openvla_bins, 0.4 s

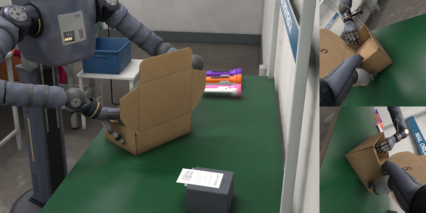R -117 109 1562, 48 87 6, 66 -40 64, 3, tips 16 36 124, 22 55 125, 3 54 125, -12 55 121, -27 56 109. L 52 48 1750, 4 96 27, 74 -21 64, 5, tips 16 -46 122, 21 -65 124, 4 -66 124, -13 -66 121, -27 -68 109. Base. Camera 1478, -1 -93 -37

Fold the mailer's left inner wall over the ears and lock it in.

128 128 128 128 128 128 0 128 128 128 128 126 128 128 128 128 128 128 128 127 128 128 134 129 119 96 142 106 1 128 132 130 128 125 129 128 126 129 128 127 128 128 128 128 128 128 128
